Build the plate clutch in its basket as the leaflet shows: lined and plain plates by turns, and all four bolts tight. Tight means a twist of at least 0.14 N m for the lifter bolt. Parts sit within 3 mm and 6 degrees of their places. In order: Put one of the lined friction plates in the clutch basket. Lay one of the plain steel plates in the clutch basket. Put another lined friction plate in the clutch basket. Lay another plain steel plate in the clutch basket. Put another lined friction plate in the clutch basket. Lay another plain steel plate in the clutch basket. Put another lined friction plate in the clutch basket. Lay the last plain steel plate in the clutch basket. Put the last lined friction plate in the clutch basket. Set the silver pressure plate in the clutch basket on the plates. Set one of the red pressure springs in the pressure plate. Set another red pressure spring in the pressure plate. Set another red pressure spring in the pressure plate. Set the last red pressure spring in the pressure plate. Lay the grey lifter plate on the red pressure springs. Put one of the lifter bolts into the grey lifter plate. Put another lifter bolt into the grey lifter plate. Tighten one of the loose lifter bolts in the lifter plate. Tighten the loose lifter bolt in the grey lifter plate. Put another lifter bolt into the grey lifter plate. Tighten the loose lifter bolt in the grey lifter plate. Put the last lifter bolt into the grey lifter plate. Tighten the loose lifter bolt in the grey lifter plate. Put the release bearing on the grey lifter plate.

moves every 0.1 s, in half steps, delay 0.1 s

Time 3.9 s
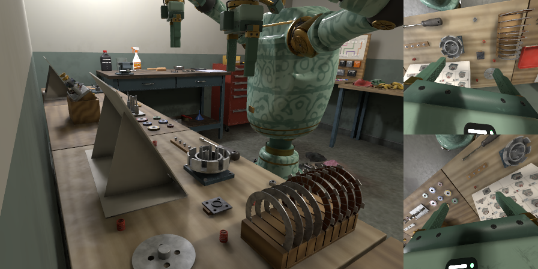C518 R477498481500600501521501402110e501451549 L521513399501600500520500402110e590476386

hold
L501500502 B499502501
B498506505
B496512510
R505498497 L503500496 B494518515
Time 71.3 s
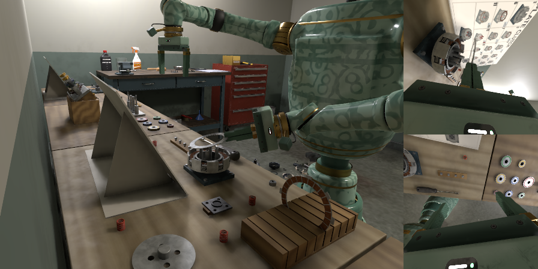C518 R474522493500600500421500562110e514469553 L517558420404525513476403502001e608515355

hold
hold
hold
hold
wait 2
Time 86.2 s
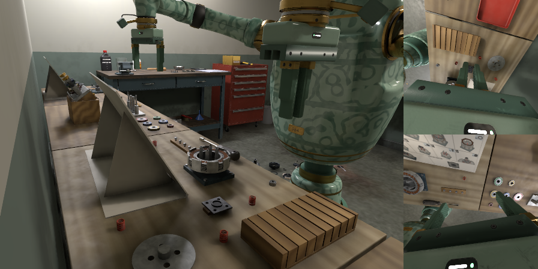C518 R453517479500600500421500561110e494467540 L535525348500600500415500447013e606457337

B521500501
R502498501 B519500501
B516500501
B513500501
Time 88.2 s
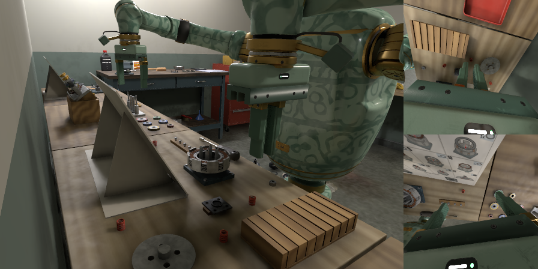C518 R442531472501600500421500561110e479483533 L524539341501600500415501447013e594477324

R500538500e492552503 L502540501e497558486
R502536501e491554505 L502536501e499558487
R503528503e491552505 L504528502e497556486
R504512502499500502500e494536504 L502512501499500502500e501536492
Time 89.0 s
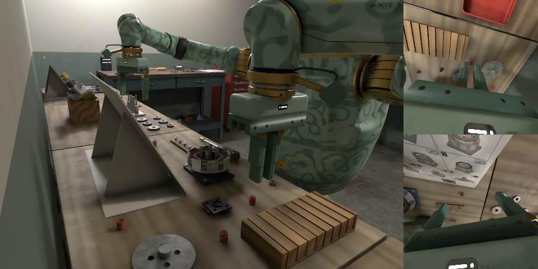C518 R443540472500600500421500561110e476499535 L525548341499600500415499447013e594495320

hold
E508510
E520527
L500500500 E529540
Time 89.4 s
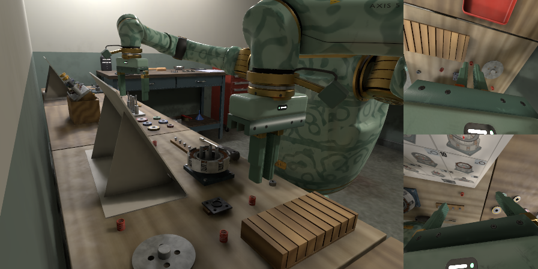C518 R442540472500600500421500561110e476499535 L525548341500600500415500447013e594495320

E526536
hold
hold
hold
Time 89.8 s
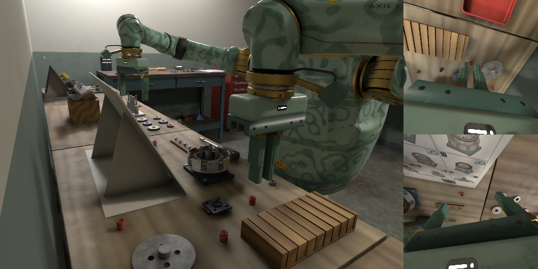C518 R442540472500600500421500561110e476499535 L525548341500600500415500447013e594495320

hold
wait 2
L461524500500484500523
L419548500500470500500
L399562499501464498500
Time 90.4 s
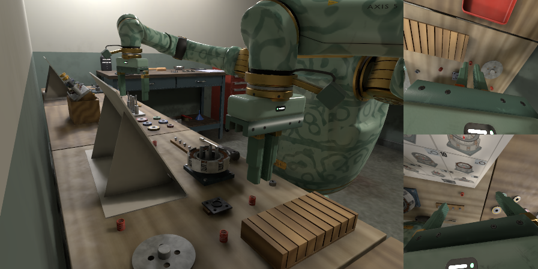C518 R443540472500600500421500561110e476499535 L522550341500600500417500444022e591495320

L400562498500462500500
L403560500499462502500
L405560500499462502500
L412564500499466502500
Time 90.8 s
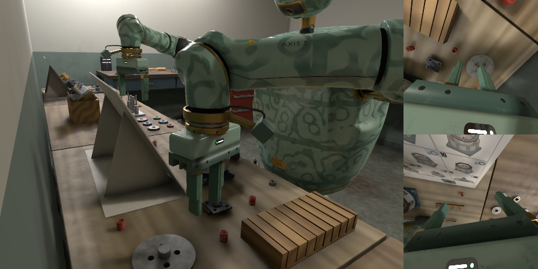C518 R442540472500600500421500561110e476499535 L501563341501600500435501424036e571500326

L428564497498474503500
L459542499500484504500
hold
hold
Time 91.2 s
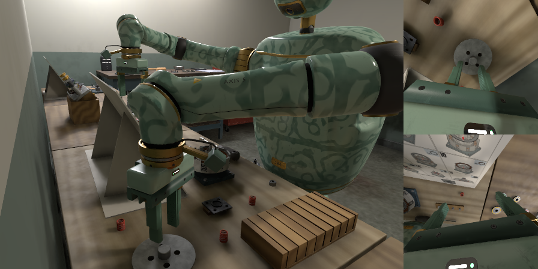C518 R442540472500600500421500561110e476499535 L486575342501600501450501413036e557508334

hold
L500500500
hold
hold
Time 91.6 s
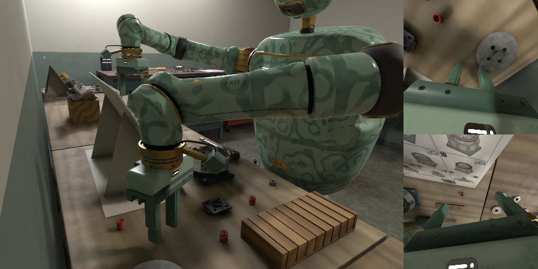C518 R442540472500600500421500561110e476499535 L486575342500600501451500413036e558508334

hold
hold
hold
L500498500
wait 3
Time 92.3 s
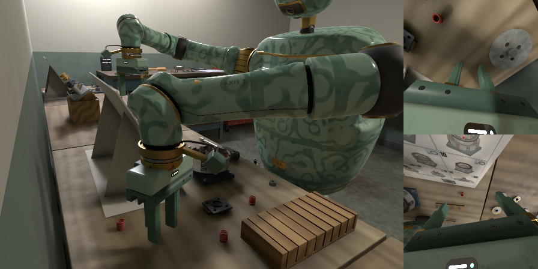C518 R442540472500600500421500561110e476499535 L486575342500600501451500413036e558508334

L499494462
L496490424500498500500
L497488406500496500500
L497490408498496499500
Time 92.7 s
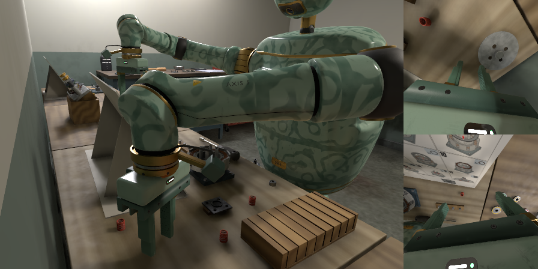C518 R442540472500600500421500561110e476499535 L485574332500600501452501412036e557509335

L496500419
L497512433498498499500
L499510462499498502500
L499504486
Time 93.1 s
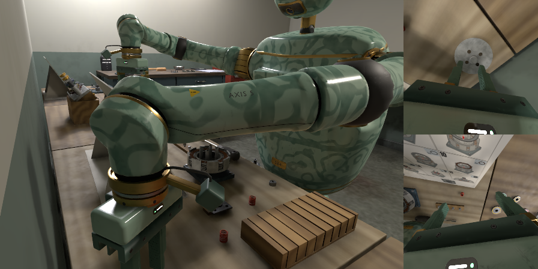C518 R442540472500600500421500561110e476499535 L484575316501600501453501411036e552512339

hold
hold
hold
hold
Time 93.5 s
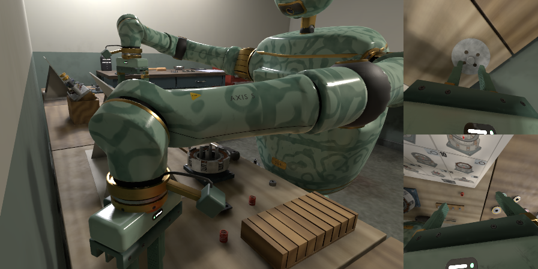C518 R442540472500600500421500561110e476499535 L484575315500600500454500411036e552513339

hold
L502522501
L500544500
L499550502
L500540500
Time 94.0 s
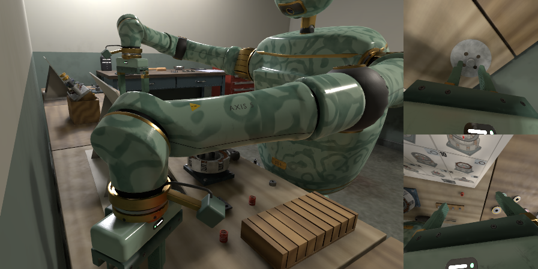C518 R442540472500600500421500561110e476499535 L484579315500600500454500411036e551515340

L501522503
hold
hold
L501498498
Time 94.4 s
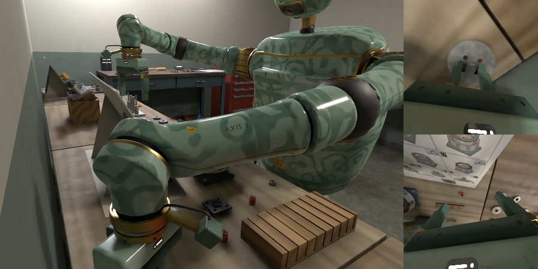C518 R442540472500600500421500561110e476499535 L484585316500600500454500411036e551519341

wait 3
L502500501500500500464
hold
hold
L500498500
hold
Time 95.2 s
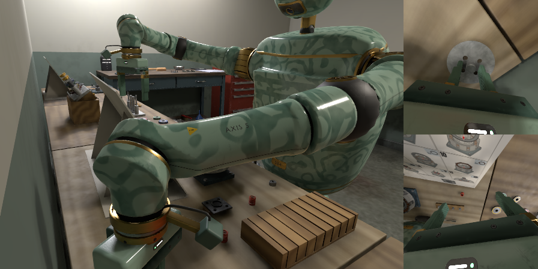C518 R442540472500600500421500561110e476499535 L484585316500600500454500411036e551519341

hold
hold
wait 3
L502484501
L501468505
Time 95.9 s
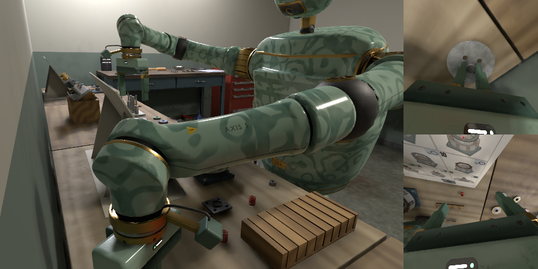C518 R442540472500600500421500561110e476499535 L483585315500600500454500411021e550519341

L506448534500504500500e526458476
L512436567500510500500
L518426584500514500500
L520426593501514498500
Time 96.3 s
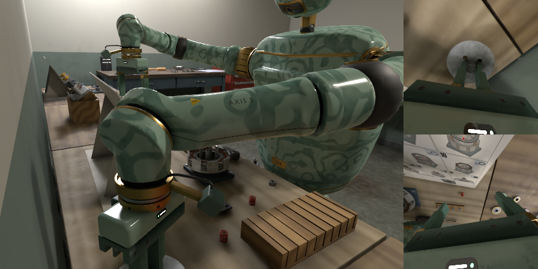C518 R442540472500600500421500561110e476498535 L484576322499600499451499413021e556511336

L518424593501514498500
L518424593501514498500
L519422594501516498500
L518424596501516498500
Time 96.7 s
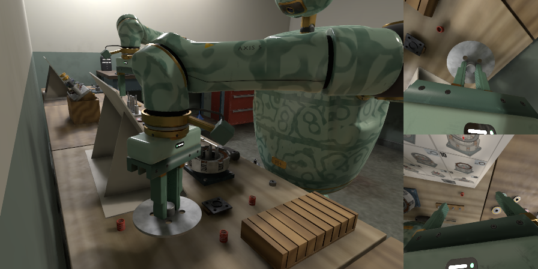C518 R442540472500600500421500561110e476499535 L489560341499600499442499418021e561501332

L519428599501516498500e497444517
L519436603501516498500e491446523
L520454609503516499500e486458524
L521474616503516499500e482466527
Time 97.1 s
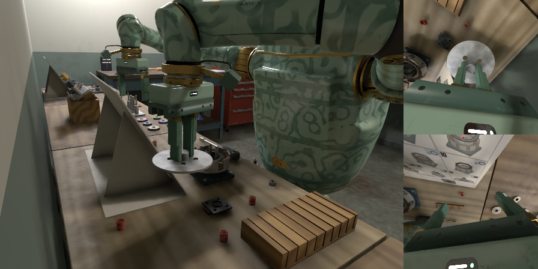C518 R442540472500600500421500561110e476499535 L493546361500600499434499425021e561489335

L521498616501516498500e473480531
L521516616501516498500
L521532616500516500500
L520540613502516501500
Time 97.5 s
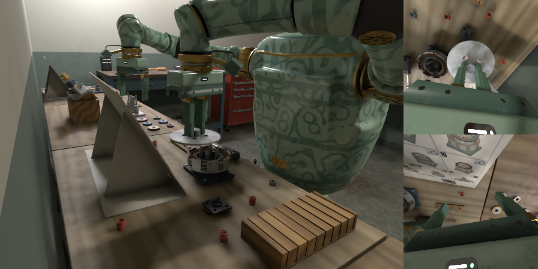C518 R442540472500600500421500561110e476499535 L498545384500600499426500433021e556485342

L520544613502516501500
L521544611502514501500
L519544610500514500500
L520544606500514500500
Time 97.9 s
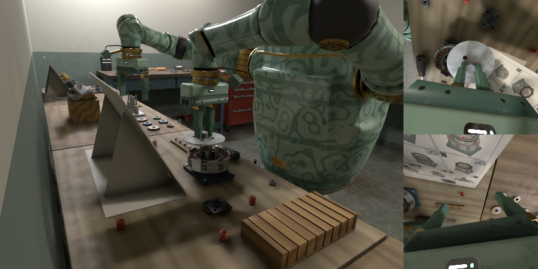C518 R442540472500600500421500561110e476499535 L503554407500600499419499442021e547487351

L515540574502510501500
L507530532
L501518505
hold
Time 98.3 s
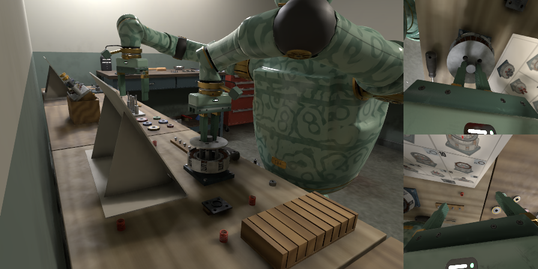C518 R442540472500600500421500561110e476499535 L507562423500600499415499448021e540491360

hold
L502498501
hold
hold
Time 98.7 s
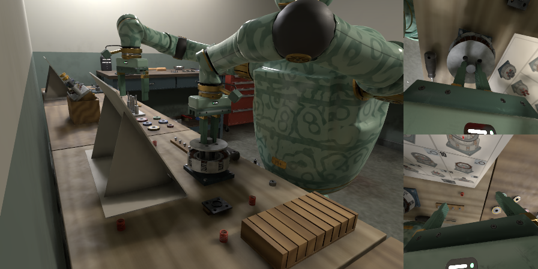C518 R442540472500600500421500561110e476499535 L507563423500600500415500448021e540492360

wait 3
L501500498
L503500495
L504502493499502497500
L503504495
L501506498500500500500
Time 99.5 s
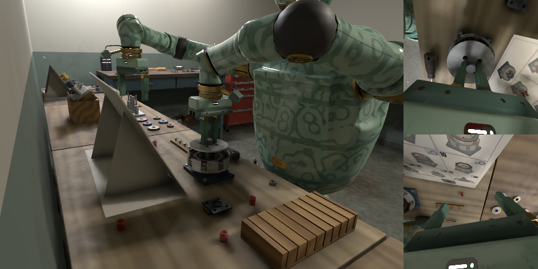C518 R442540472500600500421500561110e476499535 L507563422500600500415500448021e540492359

L502508501
L502508501
L502508501
L500508500
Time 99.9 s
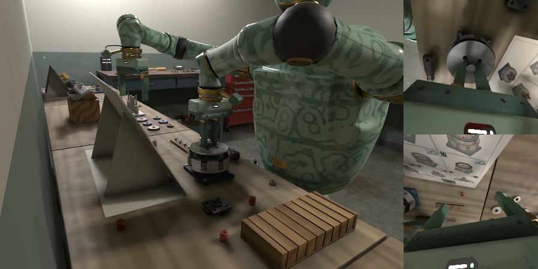C518 R442540472500600500421500561110e476499535 L507565421500600500415500448021e540493359

L500508500
L502498501
hold
L500498500
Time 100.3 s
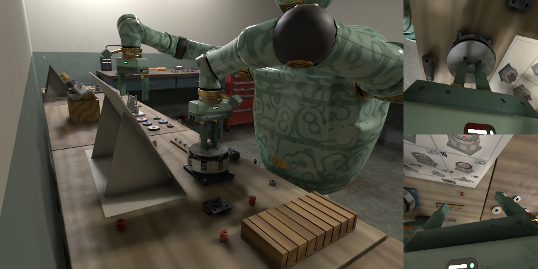C518 R442540472500600500421500561110e476499535 L507566421500600500415500448021e540494359

hold
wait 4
L500496500
hold
L500498500500502500500
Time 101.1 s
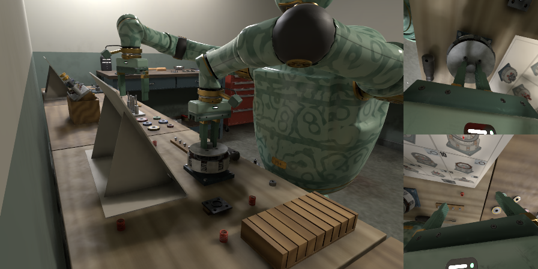C518 R442540472500600500421500561110e476499535 L507566421500600500415500448021e540494359

L502502501
L502506501
L502508501
L500498500
